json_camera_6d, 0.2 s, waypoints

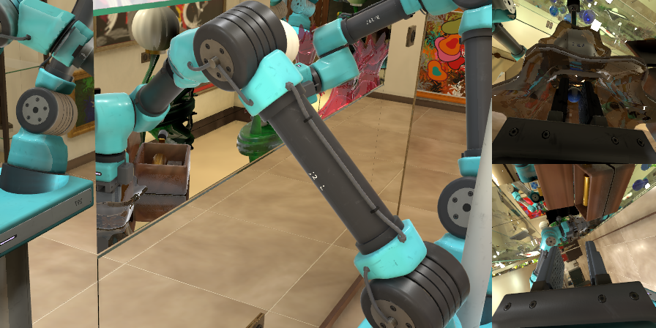R 62 -157 1613, -88 41 -25, 27 85 46, 34. L -277 84 1359, -6 94 34, 23 -32 92, 18. Camera 589, 6 -94 -34
{"right": {"position": [0.062, -0.157, 1.613], "rotation": [-0.395, -0.334, 0.856, 0.268, 0.849, 0.456], "gripper": 0.034}, "left": {"position": [-0.277, 0.084, 1.359], "rotation": [-0.971, -0.134, 0.196, 0.230, -0.317, 0.920], "gripper": 0.018}}

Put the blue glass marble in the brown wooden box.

{"right": {"position": [0.062, -0.157, 1.613], "rotation": [-0.395, -0.334, 0.856, 0.268, 0.849, 0.455], "gripper": 0.034}, "left": {"position": [-0.274, 0.051, 1.348], "rotation": [-0.972, -0.134, 0.195, 0.229, -0.317, 0.920], "gripper": 0.000}}
